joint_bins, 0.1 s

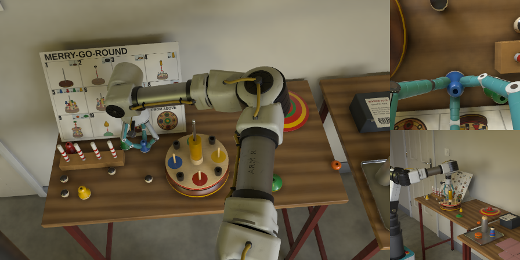R joints 107 27 -110 100 96 -73 21, 617 -61 29, 0 0 -100, 65 76 0, 16, tips 0 -14 199, 13 7 199, -12 7 199. Torso joints 262. Base. Camera -40 -152 979, 58 -7 -81, -18 -98 -4

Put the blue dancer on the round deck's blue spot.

128 128 128 128 128 127 128 0 128 129 128 127 127 128 129 127 128 128 128 128 128
